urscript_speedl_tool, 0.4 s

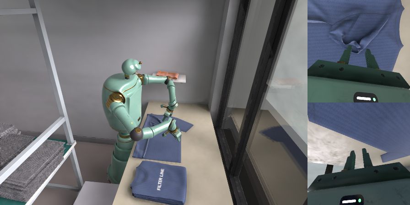R 202 964 1182, 34 91 24, -58 0 82, 22. L 110 1002 1538, -37 91 17, 40 -1 92, 41. Base. Camera 1877, 0 47 88, 100 -1 0

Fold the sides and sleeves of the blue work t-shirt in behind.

speedl(in_tool([0.124, -0.141, -0.032, -0.02, 0.13, -0.05]), a=5) # right
rq_move(204) # right
speedl(in_tool([0.018, -0.049, 0.047, 0.01, -0.01, -0.01]), a=5) # left
rq_move(159) # left
set_base([0.000, 0.000, 0.000])
